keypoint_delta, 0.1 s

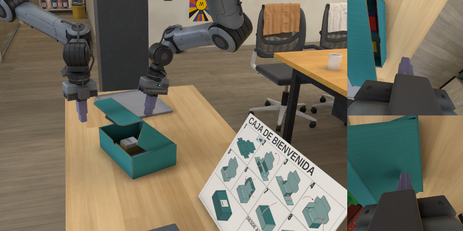R -80 542 1208, -20 97 -13, 81 24 53, 0. L -284 514 1095, 0 100 -1, -86 0 -51, 0. Base. Camera 706, 1 42 91, 100 -2 0

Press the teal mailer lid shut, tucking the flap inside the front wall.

R501500500497499498504501503 L519521491499500499505500506 B500500500
